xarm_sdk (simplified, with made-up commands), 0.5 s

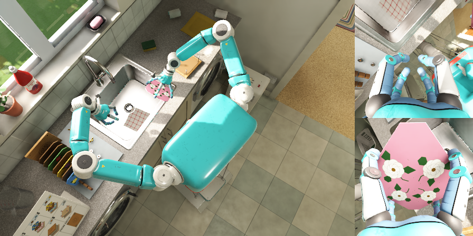R 435 -79 183, 1 60 -80, 37 -75 -56, 126, tips 0 -81 118, 81 0 118, 0 79 120, -80 0 120. L 458 223 271, -30 -31 -90, 28 -93 22, 28, tips 0 21 123, 21 0 123, 0 -21 123, -20 0 123. Base. Camera -115 295 1438, 26 -24 -93, -72 -69 -3
right.set_servo_cartesian([435.3, -79.1, 183.2, -145.1, -13.5, 17.1])
right.set_gripper_position(850)
right.move_thumb(0.0, -81.2, 117.9)
right.move_index(81.2, 0.0, 117.7)
right.move_middle(0.0, 79.2, 119.7)
right.move_ring(-79.7, 0.0, 119.5)
left.set_servo_cartesian([457.6, 223.0, 271.3, 166.2, 21.6, 11.7])
left.set_gripper_position(191)
left.move_thumb(0.0, 20.8, 123.1)
left.move_index(20.9, 0.0, 122.7)
left.move_middle(0.0, -21.0, 122.8)
left.move_ring(-20.5, 0.0, 123.2)
base.move(0.0, 0.0, 0.0)

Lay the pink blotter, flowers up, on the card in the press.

right.set_servo_cartesian([479.8, -220.9, 155.6, -160.5, -6.6, 12.4])
right.move_thumb(1.0, -73.2, 121.9)
right.move_index(70.4, -2.0, 122.6)
right.move_middle(2.0, 66.2, 124.7)
right.move_ring(-68.5, -2.0, 123.4)
left.set_servo_cartesian([474.6, 368.8, 247.1, 187.7, 17.7, -13.4])
left.move_thumb(0.0, 20.6, 123.1)
left.move_index(21.3, 0.0, 122.7)
left.move_middle(0.0, -21.4, 122.9)
left.move_ring(-20.8, 0.0, 123.3)
